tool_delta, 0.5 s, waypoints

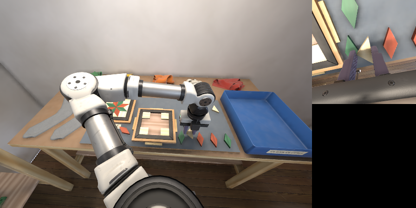R 154 484 307, 1 100 1, 100 -1 -8, 28. Base. Camera 546, 0 71 71, 100 0 0

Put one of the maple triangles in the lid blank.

R549412499500500500498 B500500500
